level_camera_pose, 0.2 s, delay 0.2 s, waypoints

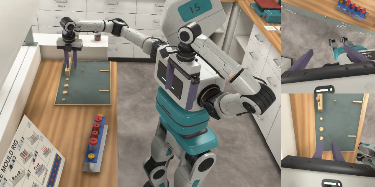R -318 975 1532, 0 100 7, 100 0 -4, 30. L 192 715 957, 0 100 0, -47 0 88, 128. Base. Camera 1169, 4 60 80, 100 -7 0
R421744633500600507600500496030 L548679489500600500453500588128 B500500500

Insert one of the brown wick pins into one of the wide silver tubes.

R412746657500600508600500496030
